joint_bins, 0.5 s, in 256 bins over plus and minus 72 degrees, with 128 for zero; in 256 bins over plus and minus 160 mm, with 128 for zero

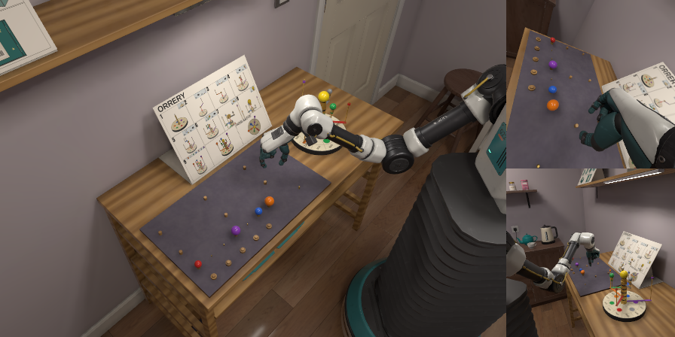R joints 39 0 86 6 -86 -8, 617 -211 931, 0 0 -100, 99 17 0, 24, tips 15 20 124, 15 74 126, 7 44 74, -10 41 66, -21 39 60. Torso joints 353. Base. Camera 706 677 1902, -2 -67 -75, -100 2 0

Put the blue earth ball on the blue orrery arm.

136 108 93 99 154 149 65 128 128 128 128 128 128 128 128 128 128 128 128 128 128 128 128 128 128 128
